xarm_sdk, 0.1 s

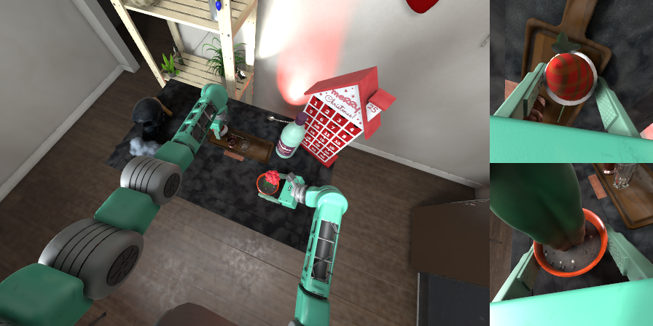R 435 2 1012, 5 82 -57, 100 -6 -1, 87. L 627 307 950, -1 3 -100, 100 10 -1, 72. Base. Head 23 69. Camera 252 21 1673, 33 14 -93, 38 -92 0
right.set_servo_cartesian([435.2, 2.4, 1011.5, -179.3, -55.1, 85.9])
right.set_gripper_position(710)
left.set_servo_cartesian([627.2, 306.8, 950.3, -179.7, -1.5, 95.5])
left.set_gripper_position(585)
base.move(0.0, 0.0, 0.0)
head.move(22.6, 68.8)

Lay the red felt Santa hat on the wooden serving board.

right.set_servo_cartesian([435.5, 2.5, 1011.8, -179.6, -55.1, 86.0])
right.set_gripper_position(686)
left.set_servo_cartesian([627.4, 306.8, 950.3, -179.8, -1.6, 95.6])
left.set_gripper_position(733)
